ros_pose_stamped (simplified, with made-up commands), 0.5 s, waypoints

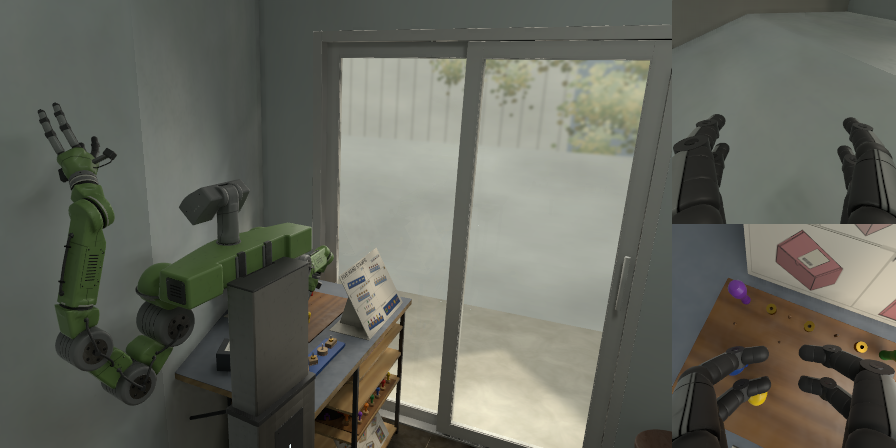R 312 -738 85, 37 21 -90, 48 -88 -1, 29, tips 18 -22 130, 18 23 131, -18 23 130, -18 -22 131. L 262 283 951, 66 -31 68, 26 -76 -60, 126, tips 18 74 147, 18 -74 147, -18 -74 147, -18 74 147. Base. Camera -952 1047 1099, 50 -82 -28, -85 -52 2
right_pose: {position: {x: 0.3116, y: -0.7377, z: 0.0845}, orientation: {x: -0.945, y: -0.243, z: -0.211, w: 0.057}}
right_gripper: {position: 0.0287}
right_thumb: {thumb_x: 0.0184, thumb_y: -0.0221, thumb_z: 0.1304}
right_index: {index_x: 0.0184, index_y: 0.0226, index_z: 0.1308}
right_middle: {middle_x: -0.0184, middle_y: 0.0226, middle_z: 0.1303}
right_ring: {ring_x: -0.0184, ring_y: -0.0222, ring_z: 0.1305}
left_pose: {position: {x: 0.2624, y: 0.2828, z: 0.9512}, orientation: {x: -0.306, y: 0.258, z: -0.886, w: 0.235}}
left_gripper: {position: 0.1261}
left_thumb: {thumb_x: 0.0184, thumb_y: 0.0740, thumb_z: 0.1466}
left_index: {index_x: 0.0184, index_y: -0.0739, index_z: 0.1466}
left_middle: {middle_x: -0.0184, middle_y: -0.0739, middle_z: 0.1466}
left_ring: {ring_x: -0.0184, ring_y: 0.0740, ring_z: 0.1466}
base: {forward: 0.0000, left: 0.0000, turn_left: 0.000}

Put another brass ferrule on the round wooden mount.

right_pose: {position: {x: 0.3514, y: -0.7837, z: 0.0745}, orientation: {x: -0.947, y: 0.042, z: -0.318, w: -0.016}}
right_index: {index_x: 0.0184, index_y: 0.0229, index_z: 0.1308}
right_middle: {middle_x: -0.0184, middle_y: 0.0242, middle_z: 0.1311}
right_ring: {ring_x: -0.0184, ring_y: -0.0229, ring_z: 0.1311}
left_pose: {position: {x: 0.2625, y: 0.2837, z: 0.9511}, orientation: {x: -0.306, y: 0.256, z: -0.887, w: 0.234}}
left_index: {index_x: 0.0184, index_y: -0.0741, index_z: 0.1465}
left_middle: {middle_x: -0.0184, middle_y: -0.0741, middle_z: 0.1465}
left_ring: {ring_x: -0.0184, ring_y: 0.0741, ring_z: 0.1465}
base: {forward: -0.0008, left: -0.0001, turn_left: 0.000}
